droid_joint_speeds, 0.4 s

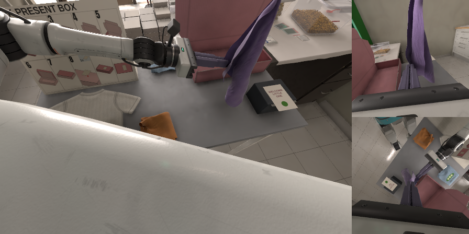R joints 140 9 -123 60 -37 99 73, 489 -86 1172, 0 2 -100, 54 84 2, 2. L joints 87 43 -105 107 -135 -2 36, 526 -42 971, 39 -89 -24, -92 -39 -2, 2. Torso joints 314. Base. Head 15 62. Camera 132 17 1263, 45 12 -88, 26 -97 0

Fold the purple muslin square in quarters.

[-0.06, 0.05, 0.09, -0.01, -0.06, 0.03, -0.40, 1.00, 0.11, 0.00, 0.18, 0.29, 0.04, 0.79, 0.12, 1.00, -0.001, 0.000, 0.000, 0.000, 0.00, 0.00]
